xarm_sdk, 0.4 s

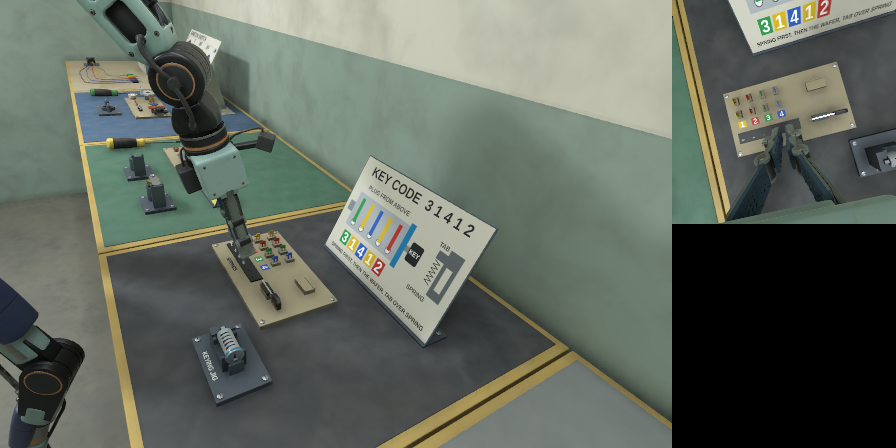R 591 36 67, 23 13 -97, 49 -87 0, 8. Camera 698 -536 437, 7 87 -49, 100 -3 9
arm.set_servo_cartesian([590.8, 35.8, 67.4, -180.0, -15.1, 29.3])
arm.set_gripper_position(49)

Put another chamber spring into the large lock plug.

arm.set_servo_cartesian([589.0, 59.6, 44.8, -179.9, -15.2, 29.3])
arm.set_gripper_position(55)
